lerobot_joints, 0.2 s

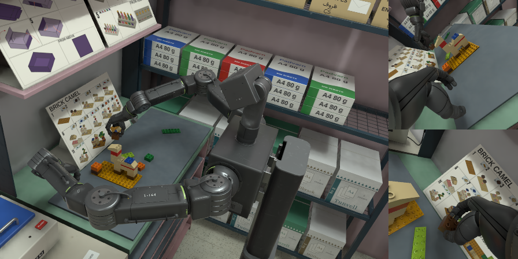R joints 101 37 -110 92 71 -48 47, 618 -124 132, 0 -1 -100, 95 31 0, 26, tips 12 21 104, 20 60 105, 5 60 105, -8 35 47, -18 35 43. L joints 81 38 -84 59 119 -74 -74, 602 200 103, 0 0 -100, -1 100 0, 44, tips 12 -11 104, 20 -67 105, 5 -67 105, -8 -34 55, -18 -32 49. Torso joints 738. Base. Camera -49 920 1024, 24 -80 -56, -92 -38 14
{"right_j1.pos": 100.6, "right_j2.pos": 36.9, "right_j3.pos": -110.0, "right_j4.pos": 91.6, "right_j5.pos": 71.1, "right_j6.pos": -47.8, "right_j7.pos": 47.1, "right_grip.pos": 33, "right_thumb_x.pos": 12.5, "right_thumb_y.pos": 20.8, "right_thumb_z.pos": 104.1, "right_index_x.pos": 19.5, "right_index_y.pos": 59.6, "right_index_z.pos": 105.2, "right_middle_x.pos": 5.2, "right_middle_y.pos": 59.8, "right_middle_z.pos": 104.7, "right_ring_x.pos": -8.4, "right_ring_y.pos": 35.4, "right_ring_z.pos": 47.3, "right_little_x.pos": -18.1, "right_little_y.pos": 34.7, "right_little_z.pos": 42.6, "left_j1.pos": 81.2, "left_j2.pos": 37.9, "left_j3.pos": -84.1, "left_j4.pos": 59.4, "left_j5.pos": 119.1, "left_j6.pos": -74.3, "left_j7.pos": -74.4, "left_grip.pos": 55, "left_thumb_x.pos": 12.3, "left_thumb_y.pos": -10.7, "left_thumb_z.pos": 104.2, "left_index_x.pos": 19.6, "left_index_y.pos": -67.3, "left_index_z.pos": 105.3, "left_middle_x.pos": 5.4, "left_middle_y.pos": -67.2, "left_middle_z.pos": 104.8, "left_ring_x.pos": -8.0, "left_ring_y.pos": -33.8, "left_ring_z.pos": 55.3, "left_little_x.pos": -18.2, "left_little_y.pos": -32.4, "left_little_z.pos": 49.5, "t1.pos": 737.7, "forward.pos": 0.0, "left.pos": 0.0, "turn_left.pos": 0.0}

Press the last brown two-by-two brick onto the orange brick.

{"right_j1.pos": 101.9, "right_j2.pos": 25.7, "right_j3.pos": -108.8, "right_j4.pos": 87.0, "right_j5.pos": 68.2, "right_j6.pos": -55.3, "right_j7.pos": 62.0, "right_grip.pos": 14, "right_thumb_x.pos": 15.5, "right_thumb_y.pos": 48.9, "right_thumb_z.pos": 93.6, "right_index_x.pos": 18.5, "right_index_y.pos": 45.2, "right_index_z.pos": 101.3, "right_middle_x.pos": 4.8, "right_middle_y.pos": 46.4, "right_middle_z.pos": 99.8, "right_ring_x.pos": -9.0, "right_ring_y.pos": 35.8, "right_ring_z.pos": 46.8, "right_little_x.pos": -17.6, "right_little_y.pos": 33.9, "right_little_z.pos": 43.3, "left_j1.pos": 81.0, "left_j2.pos": 37.8, "left_j3.pos": -84.2, "left_j4.pos": 59.4, "left_j5.pos": 118.9, "left_j6.pos": -74.1, "left_j7.pos": -74.4, "left_grip.pos": 55, "left_thumb_x.pos": 12.3, "left_thumb_y.pos": -10.3, "left_thumb_z.pos": 104.2, "left_index_x.pos": 19.6, "left_index_y.pos": -67.1, "left_index_z.pos": 105.3, "left_middle_x.pos": 5.4, "left_middle_y.pos": -67.7, "left_middle_z.pos": 104.7, "left_ring_x.pos": -8.0, "left_ring_y.pos": -33.8, "left_ring_z.pos": 55.4, "left_little_x.pos": -18.0, "left_little_y.pos": -32.4, "left_little_z.pos": 49.5, "t1.pos": 740.5, "forward.pos": 0.0, "left.pos": 0.1, "turn_left.pos": 0.0}
